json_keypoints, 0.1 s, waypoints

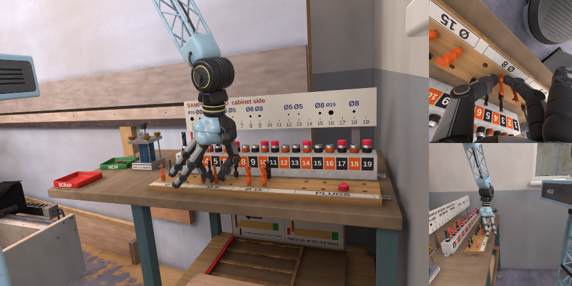R 422 -416 49, 15 9 -98, -36 93 3, 7, tips 0 -16 175, 30 115 165, 0 15 177, -30 119 162. Base. Camera -398 -556 311, 97 16 -20, 14 -98 -10
{"arm": {"points": [403.9, -427.0, 166.8, 426.5, -428.8, 48.2, 416.8, -403.7, 49.1], "thumb": [0.0, -15.6, 175.1], "index": [30.3, 115.4, 164.9], "middle": [0.0, 14.7, 177.3], "ring": [-30.3, 119.2, 161.7]}, "base": [0.0, 0.0, 0.000]}

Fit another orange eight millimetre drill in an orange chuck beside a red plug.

{"arm": {"points": [404.8, -428.1, 189.3, 426.7, -426.5, 70.9, 419.4, -407.9, 71.5], "thumb": [0.0, 8.2, 162.9], "index": [30.3, 109.1, 169.1], "middle": [0.0, -21.0, 156.8], "ring": [-30.3, 109.3, 169.1]}, "base": [0.3, 0.0, 0.000]}
